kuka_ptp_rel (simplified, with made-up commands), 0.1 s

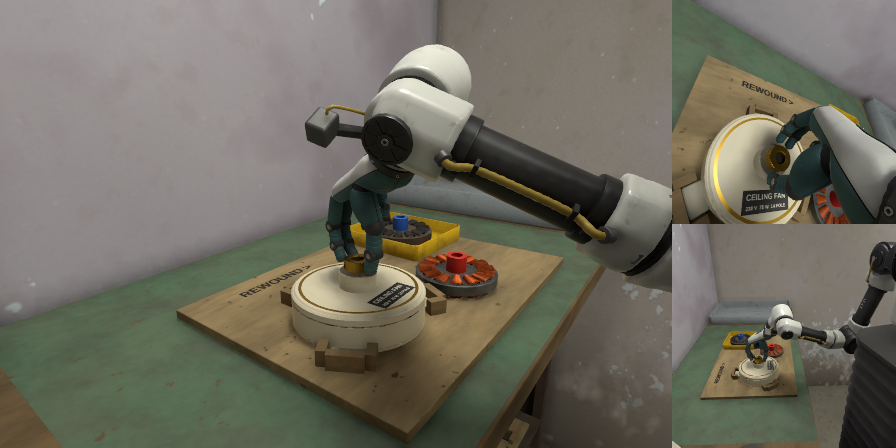R joints 3 13 112 -9 -85 37, 431 -348 100, 0 0 -100, 81 -59 0, 40, tips 14 19 124, 24 74 125, 7 74 125, -10 41 62, -21 39 56. Torso joints 455. Base. Camera 231 122 295, 42 -86 -29, -90 -43 -3

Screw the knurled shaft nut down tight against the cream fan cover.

PTP_REL {A1 -1.67, A2 5.68, A3 0.92, A4 10.35, A5 3.85, A6 -7.00}
GRIP(39.7)
